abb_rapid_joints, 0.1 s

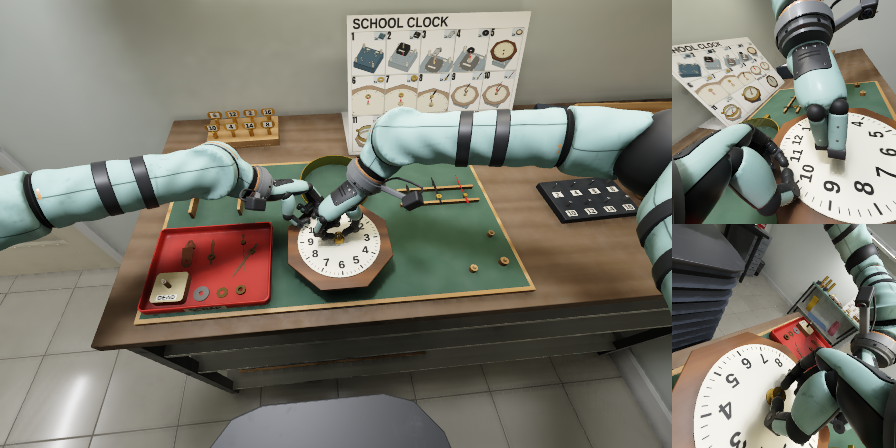R joints 87 50 -84 99 132 -59 -30, 439 -40 74, -8 -4 -100, -18 98 -2, 6, tips 15 25 91, 15 50 92, 5 37 56. L joints 76 49 -77 97 106 -39 29, 483 5 64, -34 -36 -87, -71 70 -1, 0, tips 14 -31 90, 16 -48 92, 5 -37 62. Torso joints 227. Base. Head -5 46. Camera 148 -7 521, 58 -6 -81, -8 -100 1
T_ROB_R: MoveAbsJ [86.7,49.7,-83.9,98.7,131.9,-58.8,-29.6], vmax, fine, tool0;
T_ROB_R: g_MoveTo 6.0;
T_ROB_R: Set_thumb [14.8,24.8,90.8];
T_ROB_R: Set_index [15.0,50.2,92.2];
T_ROB_R: Set_middle [5.5,36.8,55.7];
T_ROB_L: MoveAbsJ [75.8,49.0,-76.7,97.1,106.4,-38.7,28.7], vmax, fine, tool0;
T_ROB_L: g_MoveTo 0.0;
T_ROB_L: Set_thumb [14.5,-30.8,89.9];
T_ROB_L: Set_index [15.6,-47.9,91.8];
T_ROB_L: Set_middle [5.3,-36.7,62.1];
Set_torso [227.3];
Set_base [0.0,0.0,0.0];
Set_head [-4.9,45.9];

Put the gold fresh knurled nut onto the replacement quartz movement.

T_ROB_R: MoveAbsJ [86.4,49.7,-83.9,98.7,131.6,-58.7,-29.8], vmax, fine, tool0;
T_ROB_R: g_MoveTo 0.0;
T_ROB_R: Set_thumb [15.0,27.9,89.6];
T_ROB_R: Set_index [15.4,47.3,91.0];
T_ROB_R: Set_middle [5.5,36.8,55.2];
T_ROB_L: MoveAbsJ [75.7,49.0,-76.7,97.1,106.4,-38.6,28.6], vmax, fine, tool0;
T_ROB_L: g_MoveTo 0.5;
T_ROB_L: Set_thumb [14.0,-30.4,90.7];
T_ROB_L: Set_index [15.3,-47.4,91.6];
T_ROB_L: Set_middle [5.2,-36.7,62.6];
Set_base [0.0,0.1,0.0];
